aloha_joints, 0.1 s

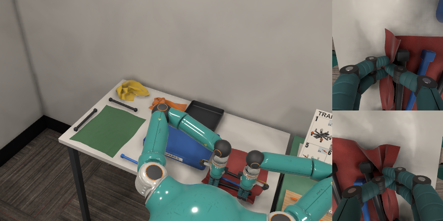R joints 118 60 -74 136 97 -87 -73, 347 -90 15, 0 0 -100, -100 8 0, 0, tips 0 1 140, 12 0 143, -12 2 144. L joints 123 51 -78 130 -84 85 106, 348 41 14, 1 0 -100, 100 -1 1, 0, tips 0 4 141, 12 -5 144, -12 -6 143. Torso joints 322. Base. Camera -567 -84 1163, 71 29 -64, 42 -91 5
[2.150, 0.889, -1.358, 2.277, -1.462, 1.477, 1.851, 0.00, 0.000, 0.004, 0.141, 0.012, -0.005, 0.144, -0.012, -0.006, 0.143, 2.062, 1.053, -1.286, 2.372, 1.688, -1.515, -1.279, 0.00, 0.000, 0.001, 0.140, 0.012, 0.000, 0.143, -0.012, 0.002, 0.144, 0.322, 0.000, 0.000, 0.000]

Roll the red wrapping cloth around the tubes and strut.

[2.154, 0.891, -1.354, 2.277, -1.455, 1.482, 1.850, 0.00, 0.000, -0.011, 0.133, 0.012, 0.008, 0.137, -0.012, 0.008, 0.137, 2.068, 1.052, -1.283, 2.367, 1.696, -1.521, -1.281, 0.00, 0.000, 0.014, 0.132, 0.012, -0.010, 0.138, -0.012, -0.012, 0.137, 0.322, 0.000, 0.000, 0.000]
